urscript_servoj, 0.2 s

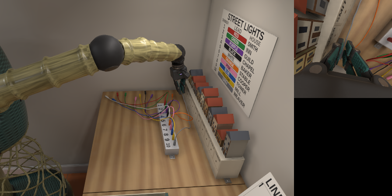R joints 110 9 49 60 120 61 134, 998 -23 93, 20 0 -98, -98 6 -20, 10. Torso joints 557. Base. Camera 483 -938 718, 27 79 -55, 95 -32 1
servoj([1.9143, 0.1619, 0.8612, 1.0477, 2.0860, 1.0712, 2.3334])
rq_move(233)
set_torso([0.557])
set_base([0.000, 0.000, 0.0000])

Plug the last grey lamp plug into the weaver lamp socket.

servoj([2.0287, 0.2471, 0.8514, 1.2330, 1.9491, 0.9353, 2.1943])
rq_move(254)
set_base([0.000, 0.000, 0.0003])
